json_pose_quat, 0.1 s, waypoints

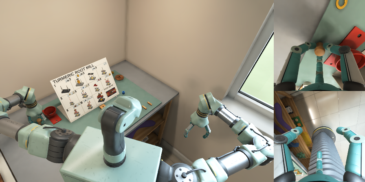R 453 -300 162, 0 0 -100, -96 -27 0, 102, tips 0 -59 147, 51 30 147, -51 30 146. L 308 634 35, 0 0 -100, 86 50 0, 23, tips 0 20 146, 17 -9 146, -17 -9 147. Base. Camera -234 -110 986, 73 17 -67, 28 -96 6
{"right": {"position": [0.453, -0.300, 0.162], "rotation": [0.002, 0.798, -0.602, 0.001], "gripper": 0.102, "thumb": [0.000, -0.059, 0.147], "index": [0.051, 0.030, 0.147], "middle": [-0.051, 0.030, 0.146]}, "left": {"position": [0.308, 0.634, 0.035], "rotation": [0.001, 0.499, 0.867, 0.001], "gripper": 0.023, "thumb": [0.000, 0.020, 0.146], "index": [0.017, -0.009, 0.146], "middle": [-0.017, -0.009, 0.147]}, "base": [0.000, 0.000, 0.000]}

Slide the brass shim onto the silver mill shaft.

{"right": {"rotation": [-0.001, 0.802, -0.598, 0.001], "middle": [-0.051, 0.029, 0.146]}, "left": {"rotation": [0.002, 0.503, 0.864, -0.006], "gripper": 0.062, "thumb": [0.000, 0.042, 0.146], "index": [0.036, -0.020, 0.146], "middle": [-0.036, -0.020, 0.147]}, "base": [0.000, 0.000, -0.001]}
